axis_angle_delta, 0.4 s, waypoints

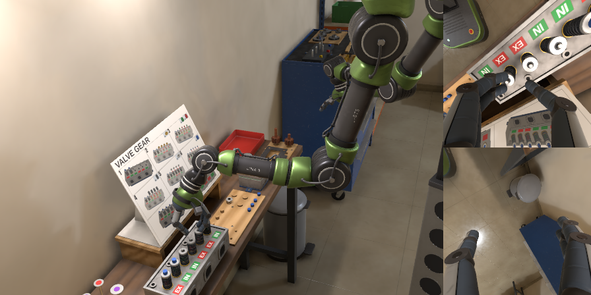R 557 -416 959, 27 -9 -96, 96 -1 27, 126, tips 0 -75 146, 12 74 147, -12 74 147. L 448 532 988, -1 -2 -100, 38 93 -2, 28, tips 0 22 146, 12 -23 146, -12 -24 146. Base. Camera -412 1164 1867, 64 -58 -50, -70 -71 -8

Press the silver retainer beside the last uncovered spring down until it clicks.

right position: 0.2 0.2 0.0; rotation: -0.75 0.66 -0.04 0.2
left position: 0.0 0.1 -1.1; rotation: 0.96 -0.12 0.24 1.0; gripper: 1.3; thumb: 0.0 0.0 0.0; index: 0.0 0.4 0.3; middle: 0.0 0.7 0.2
base: 0.0 0.0 0.0
